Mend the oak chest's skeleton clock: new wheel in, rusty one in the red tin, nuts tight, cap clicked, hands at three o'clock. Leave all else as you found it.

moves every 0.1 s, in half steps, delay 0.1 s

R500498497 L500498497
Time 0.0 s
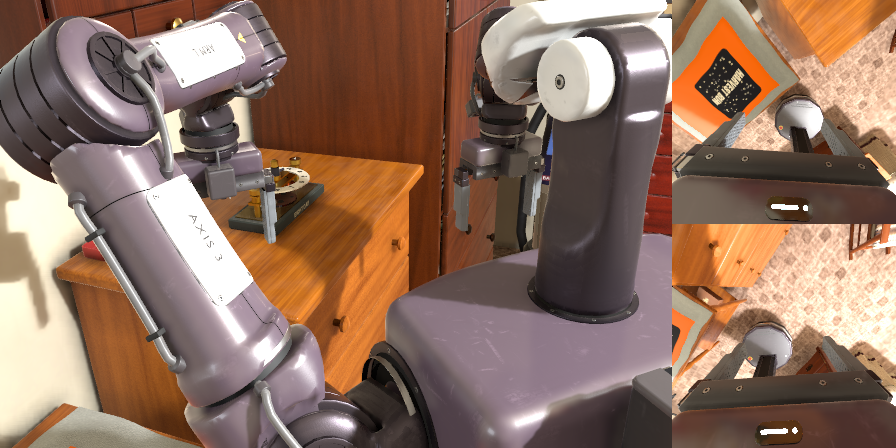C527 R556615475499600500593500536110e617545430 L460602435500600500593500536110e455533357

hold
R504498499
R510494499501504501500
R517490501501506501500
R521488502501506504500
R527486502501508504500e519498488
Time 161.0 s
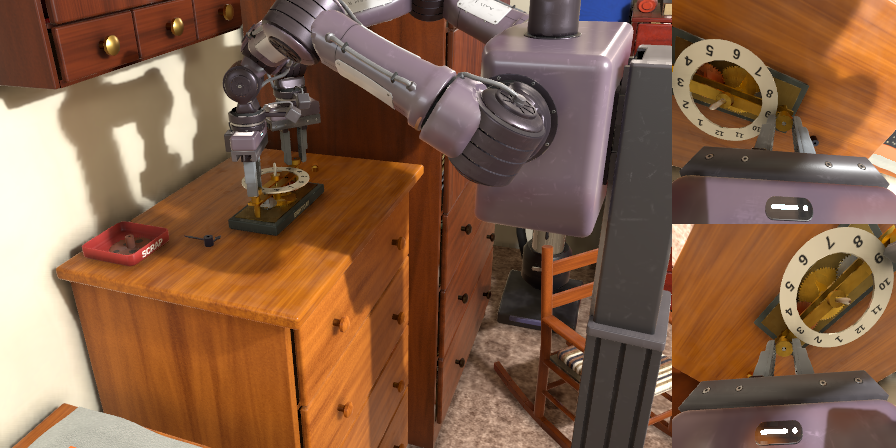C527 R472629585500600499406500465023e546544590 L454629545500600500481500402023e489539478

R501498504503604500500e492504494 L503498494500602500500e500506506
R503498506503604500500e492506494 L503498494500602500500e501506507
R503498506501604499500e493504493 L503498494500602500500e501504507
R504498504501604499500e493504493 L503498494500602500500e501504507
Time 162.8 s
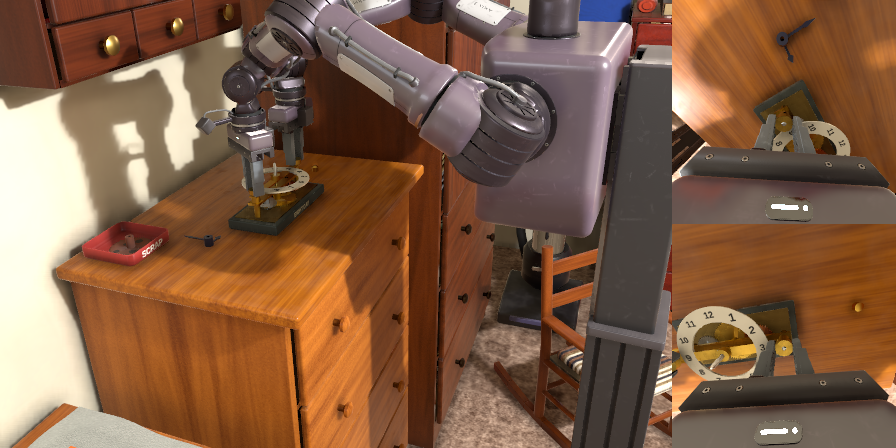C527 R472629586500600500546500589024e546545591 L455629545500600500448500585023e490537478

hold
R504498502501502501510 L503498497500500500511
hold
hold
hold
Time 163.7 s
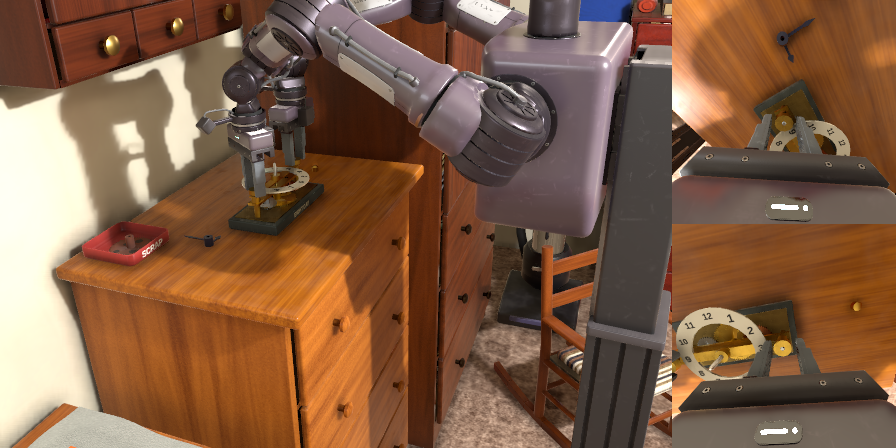C527 R472629586500600500547500588034e546545591 L455629545500600500448500585034e490537478

R504466504500498500500e495476480 L497470494501492501500
R509462519500492500500e499478484 L492464488501468501500
R514472539500484500500 L482470481500442500500
R520496566500476500500 L473488476499420499500
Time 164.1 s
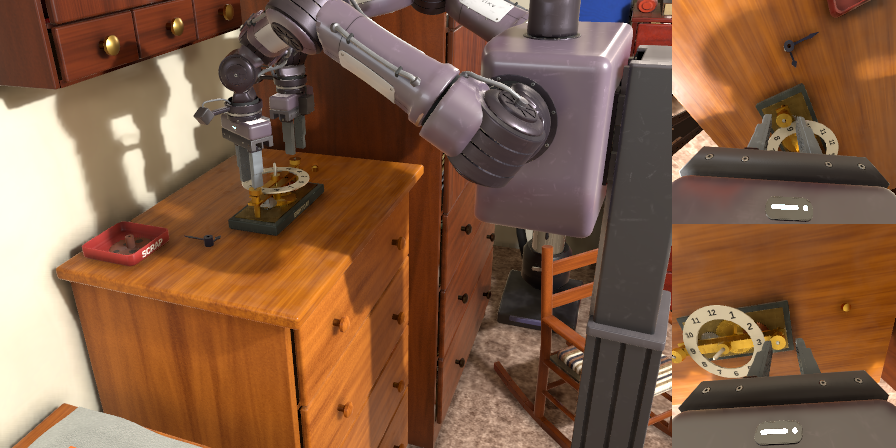C527 R473622589500600500543500590034e547540589 L453622543500600501435499576034e491535477

R525518586501468499500 L468506475500406500500
R529536596501466499500 L467516473500400500500
R528544592500466500500 L467518471500400500500
R527546582500468500500 L467520471500400500500
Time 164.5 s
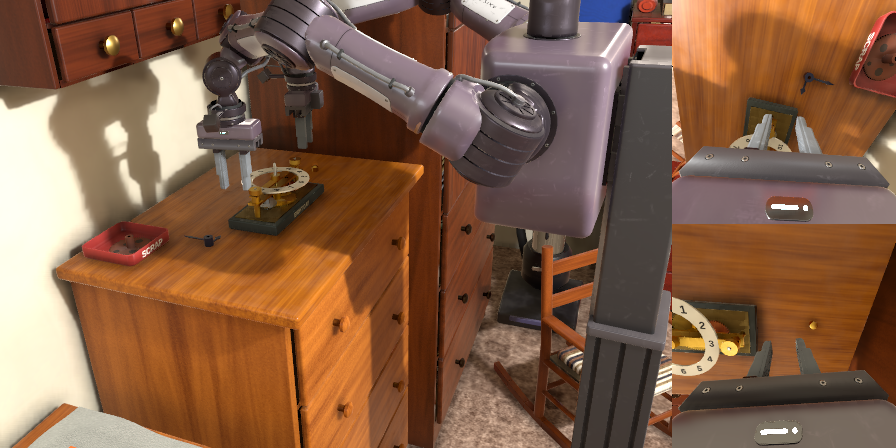C527 R478628609501600500521499598034e551541594 L445624538500600500401500515034e487540474

R523542566500474500500 L469524469500400500500e486528499
R516538537500484500500e491542514 L469528469500400500500
R508528514e491540511 L467528471500402500500
R504516502 L467530471500402500500e491530505
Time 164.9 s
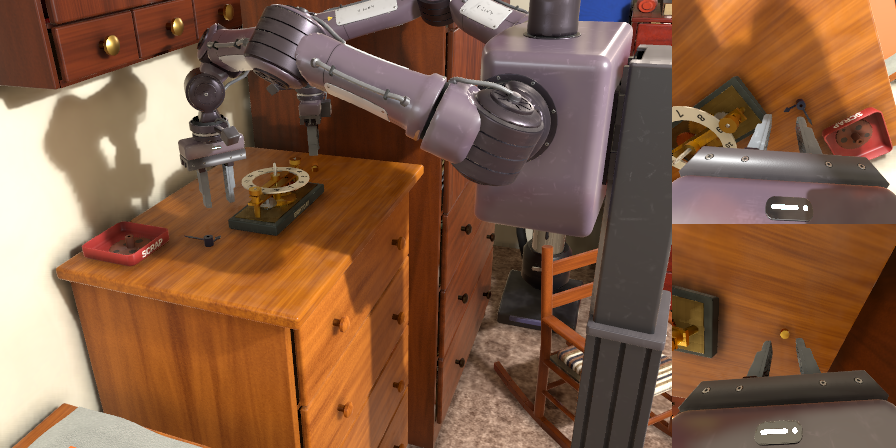C527 R481637621500600500504500600034e552547599 L438630532500600500418500442034e482546472

L473530474500414500500
L485530481500444500500
L495526488500474500500
L500514494500490503500
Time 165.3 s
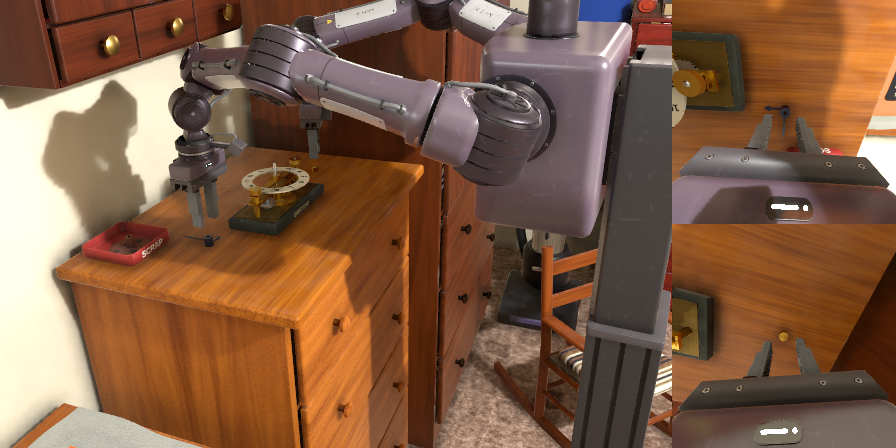C527 R481638621500600500505500600034e552550600 L432637528501600500459500409034e480552471

hold
hold
hold
hold
hold
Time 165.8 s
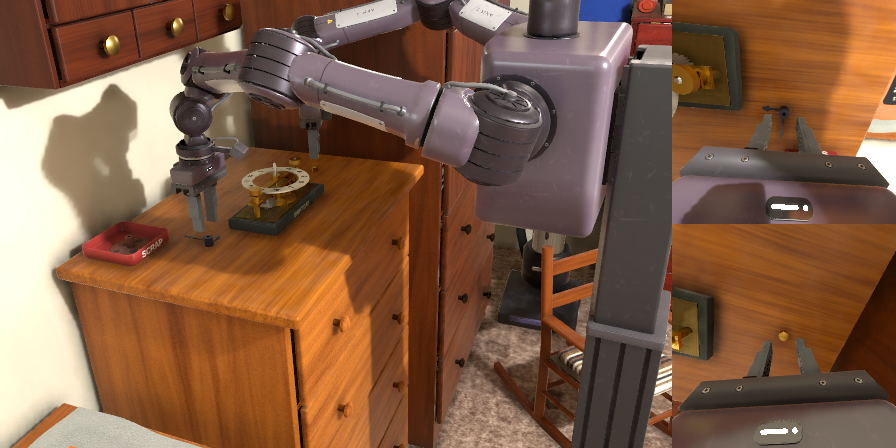C527 R481638621500600500505500600034e552550600 L432638528499600500461500408034e480553470

hold
R504498496
L504498496
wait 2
R503508497501498501494 L503508497500500497494
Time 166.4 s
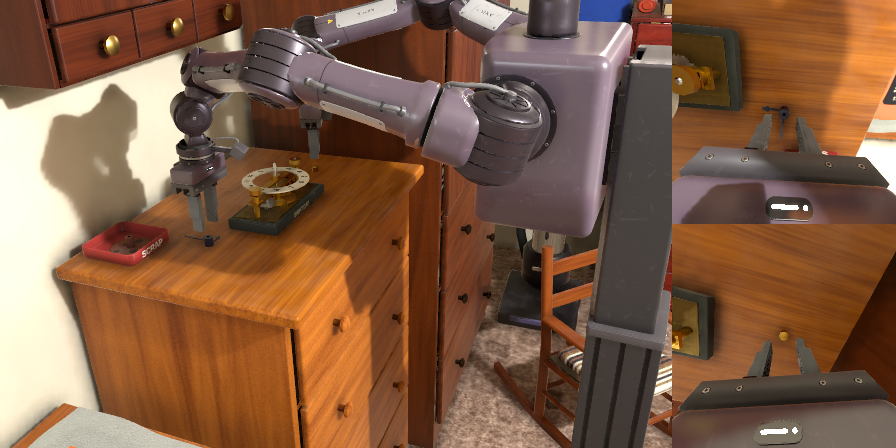C527 R481638621500600500505500600034e552550600 L432638528499600500461500408034e480553470

R503520497 L503518497
R503530497 L503530497
R500534497 L502536496
R500532497 L502532496
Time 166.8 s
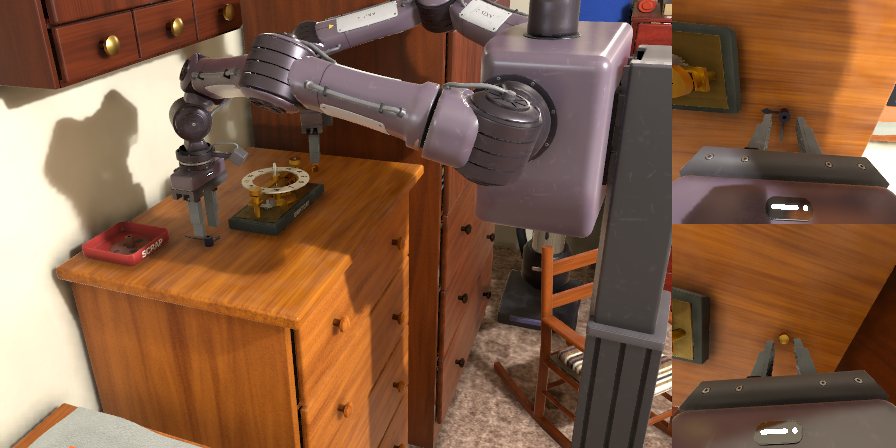C527 R481642621500600500504500600028e552551601 L432641528501600500461500408034e479555471

R502522496 L504524496
R504510496 L504512496
hold
R504498499
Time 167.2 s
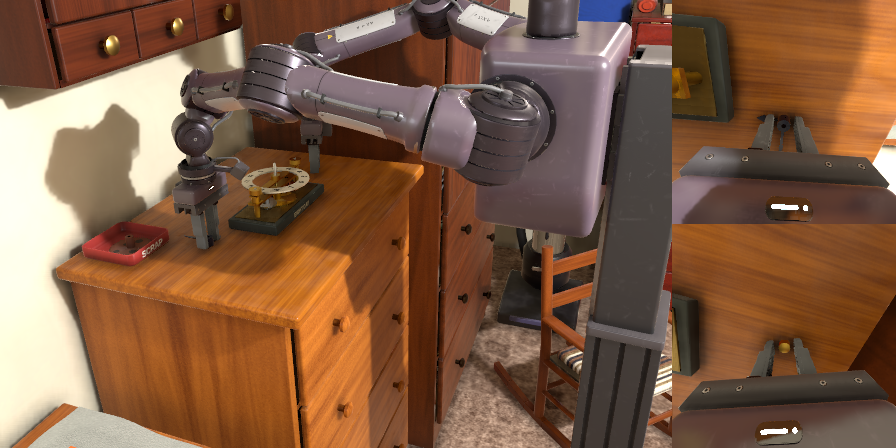C527 R481647621500600500504500600028e552555601 L432647528501600500461500408028e479558471

hold
hold
hold
R503498497500500500472 L503500497500500500478
hold
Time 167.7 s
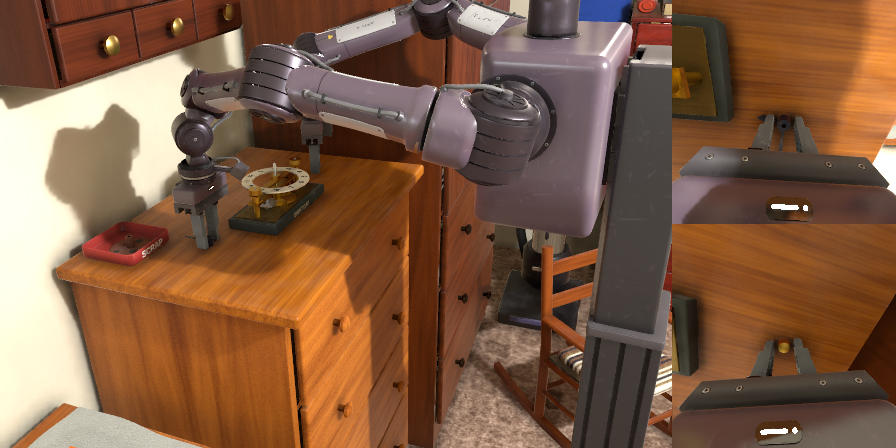C527 R481647621500600500504500600028e552555601 L432647528501600500461500408028e479558471

hold
hold
hold
hold
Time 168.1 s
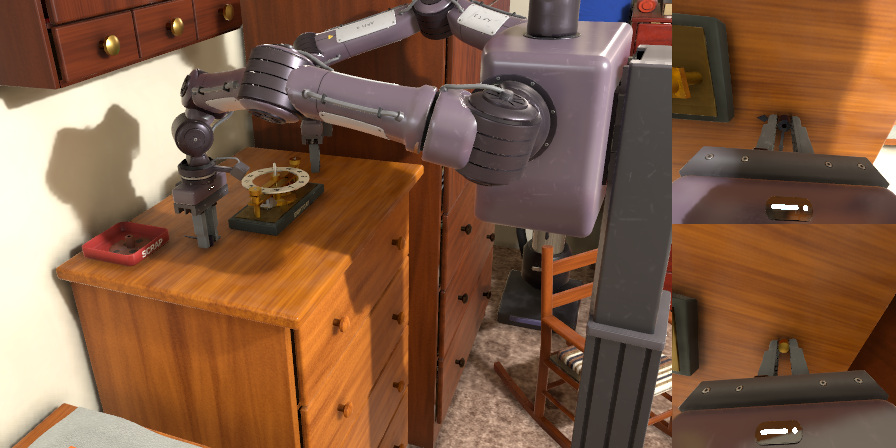C527 R481647621500600500504500600015e552555601 L432647528501600500461500408017e479558471

hold
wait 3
R502484496 L504484496
R502470493 L507470499
R501452486 L512454508
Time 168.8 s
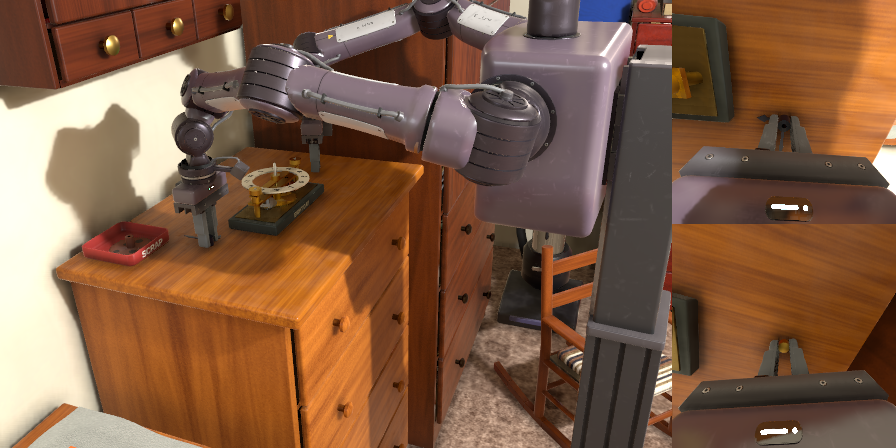C527 R481646621500600500504500600015e552554601 L432646528501600500461500408017e479557471

R499442479 L522442518
R493426466 L533432532e524464532
R490418454 L542428543e532458541
R488416451 L549430550e539458548
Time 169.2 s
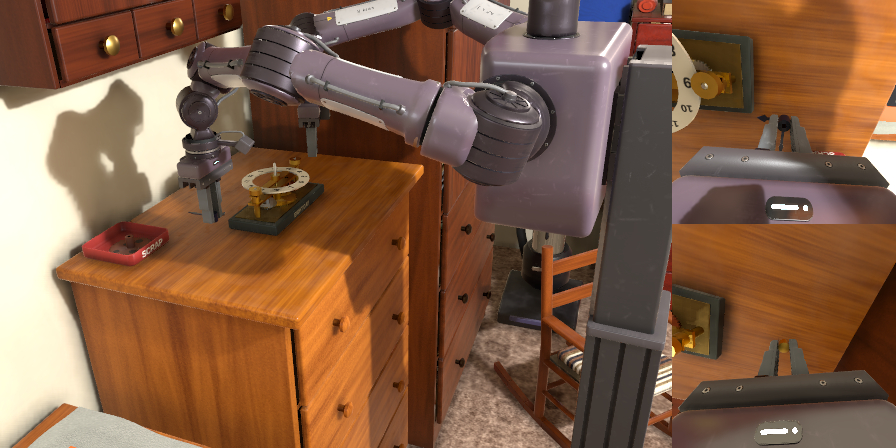C527 R480634617500600500504500600015e553548599 L436634532500600500461500408017e481550473

R490424454 L553436554e545462554
R493444466e482472463 L557446561e547472557
R495464477e484480468 L561458566
R500482489 L564470569
